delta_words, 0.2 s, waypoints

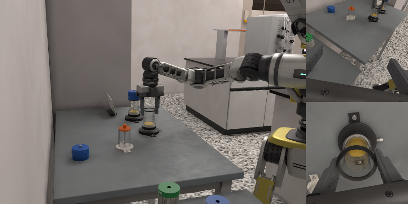R -7 358 1218, -1 100 0, 91 1 41, 57. L 416 174 685, -71 38 59, 66 7 75, 110. Camera 452, 1 25 97, 100 -2 0

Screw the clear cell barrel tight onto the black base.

R right 1 away 1 tipaway 0 open 17 L right 0
